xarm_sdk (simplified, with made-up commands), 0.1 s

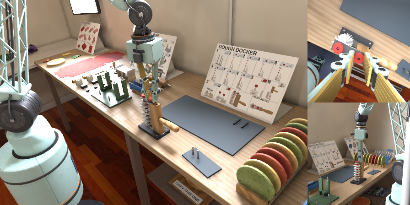R 489 -288 197, -1 0 -100, 32 -95 0, 23. Camera -23 -1017 672, 50 71 -50, 76 -63 -13
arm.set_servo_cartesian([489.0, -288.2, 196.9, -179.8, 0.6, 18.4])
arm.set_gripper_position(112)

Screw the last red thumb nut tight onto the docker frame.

arm.set_servo_cartesian([489.0, -288.2, 197.0, -180.4, 0.2, -2.6])
arm.set_gripper_position(65)
